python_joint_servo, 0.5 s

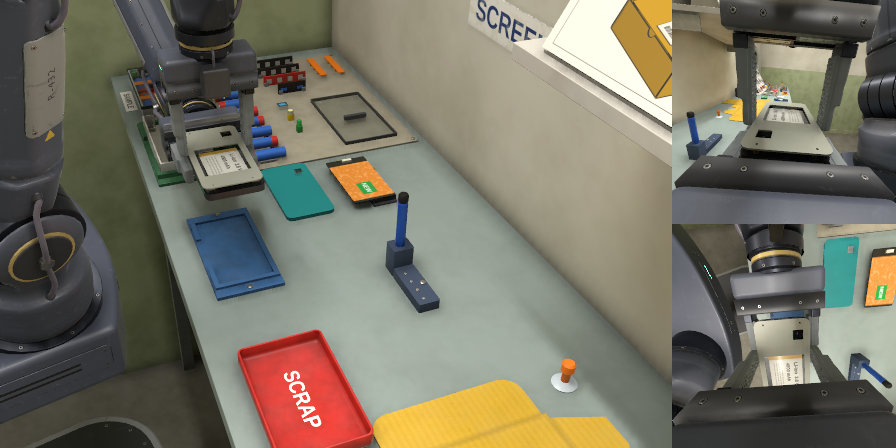R joints -7 6 22 117 -21 69 -39, 323 -128 182, 0 0 -100, 98 -21 0, 73. L joints -4 52 17 118 85 57 -163, 321 -142 149, -21 -98 0, -98 21 0, 74. Torso joints 499. Base. Camera -14 -908 640, 46 68 -58, 83 -55 1
right.servo_j([-0.131, 0.108, 0.384, 2.040, -0.368, 1.207, -0.675])
right.gripper.move(0.073)
left.servo_j([-0.064, 0.907, 0.297, 2.066, 1.481, 1.002, -2.851])
left.gripper.move(0.074)
torso.move(0.499)
base.move(0.000, 0.000, 0.000)

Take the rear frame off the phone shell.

right.servo_j([-0.136, 0.090, 0.390, 2.007, -0.351, 1.254, -0.684])
right.gripper.move(0.064)
left.servo_j([-0.064, 0.910, 0.298, 2.067, 1.487, 1.002, -2.857])
left.gripper.move(0.064)
